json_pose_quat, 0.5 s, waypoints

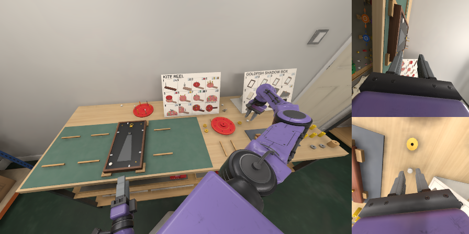R 181 -831 40, 0 0 -100, 99 -16 0, 29. L 368 -1 89, 90 -42 -8, 8 -3 100, 40. Base. Head -43 45. Camera 110 -56 624, 52 -48 -71, -68 -73 0
{"right": {"position": [0.181, -0.831, 0.040], "rotation": [0.001, -0.762, -0.648, -0.003], "gripper": 0.029}, "left": {"position": [0.368, -0.001, 0.089], "rotation": [0.572, 0.621, 0.395, 0.362], "gripper": 0.040}, "base": [0.000, 0.000, 0.000], "head": [-0.751, 0.786]}

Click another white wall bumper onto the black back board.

{"right": {"position": [0.180, -0.833, 0.016], "rotation": [-0.001, -0.762, -0.648, -0.002]}, "left": {"position": [0.368, 0.000, 0.089]}, "head": [-0.750, 0.786]}
